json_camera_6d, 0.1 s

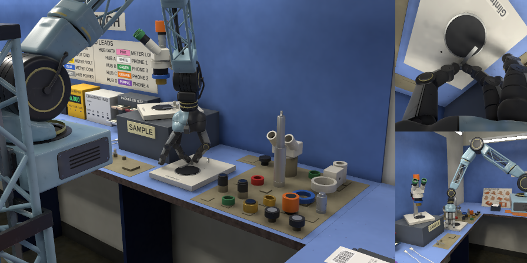R -21 87 1621, 4 93 37, -99 -1 14, 4, tips 0 -15 175, 30 99 175, 0 12 177, -30 98 175. Base. Camera 599, -2 -96 -29
{"arm": {"position": [-0.021, 0.087, 1.621], "rotation": [-0.130, 0.375, -0.918, -0.991, -0.012, 0.135], "gripper": 0.004, "thumb": [0.000, -0.015, 0.175], "index": [0.030, 0.099, 0.175], "middle": [0.000, 0.012, 0.177], "ring": [-0.030, 0.098, 0.175]}, "base": [0.000, 0.000, 0.000]}

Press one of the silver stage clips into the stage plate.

{"arm": {"position": [-0.023, 0.093, 1.624], "rotation": [-0.130, 0.373, -0.919, -0.991, -0.013, 0.135], "gripper": 0.000, "thumb": [0.000, 0.009, 0.162], "index": [0.030, 0.098, 0.175], "middle": [0.000, -0.024, 0.156], "ring": [-0.030, 0.098, 0.175]}, "base": [0.000, 0.000, 0.000]}
